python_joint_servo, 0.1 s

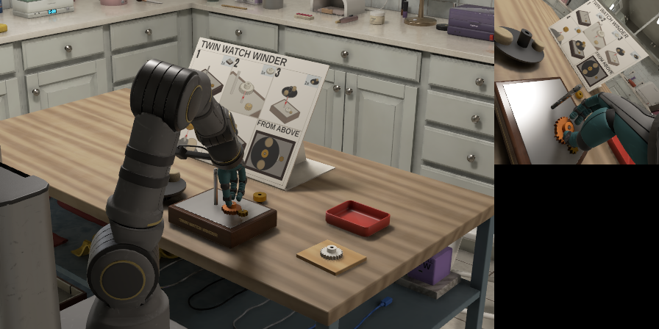R joints -138 -13 -114 118 -34 22 28, 470 165 69, 0 0 -100, 94 34 0, 21, tips 13 25 104, 20 58 105, 5 57 105. Torso joints 476. Base. Camera -614 -857 732, 69 62 -37, 67 -74 0
arm.servo_j([-2.416, -0.228, -1.983, 2.068, -0.599, 0.384, 0.495])
arm.gripper.move(0.021)
arm.move_thumb(0.013, 0.025, 0.104)
arm.move_index(0.020, 0.058, 0.105)
arm.move_middle(0.005, 0.057, 0.105)
torso.move(0.476)
base.move(0.000, 0.000, 0.000)

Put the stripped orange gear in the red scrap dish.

arm.servo_j([-2.447, -0.233, -2.015, 2.080, -0.631, 0.366, 0.527])
arm.gripper.move(0.019)
arm.move_thumb(0.013, 0.022, 0.105)
arm.move_index(0.020, 0.058, 0.106)
arm.move_middle(0.005, 0.057, 0.106)
